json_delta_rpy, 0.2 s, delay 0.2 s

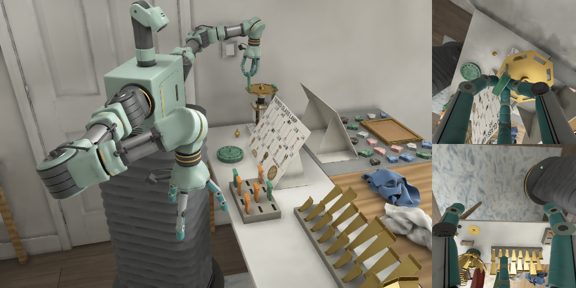R 336 -450 373, 0 0 -100, 0 100 0, 142, tips 0 -82 147, 71 41 147, -71 41 147. L 246 691 348, -8 -2 -100, 5 100 -2, 10, tips 0 12 144, 18 -9 147, -7 -1 144. Base. Camera 612 -1128 969, -26 83 -49, 96 28 -3

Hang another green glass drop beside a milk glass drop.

{"left": {"position": {"x": 0.3, "y": -0.4, "z": -22.7}, "grip": 0.00}}
